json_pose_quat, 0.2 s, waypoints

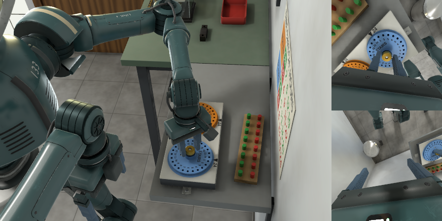R 344 -92 247, 0 0 -100, 0 100 0, 110. L 415 183 74, 0 0 -100, -68 -73 0, 33. Base. Camera 653 -405 885, -31 62 -72, 93 36 -9
{"right": {"position": [0.344, -0.092, 0.247], "rotation": [0.000, 0.000, 1.000, 0.000], "gripper": 0.110}, "left": {"position": [0.415, 0.183, 0.074], "rotation": [0.002, -0.930, 0.366, 0.000], "gripper": 0.033}, "base": [0.000, 0.000, 0.000]}

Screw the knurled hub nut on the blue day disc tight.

{"left": {"position": [0.416, 0.183, 0.074], "rotation": [0.002, -0.933, 0.360, 0.001]}}
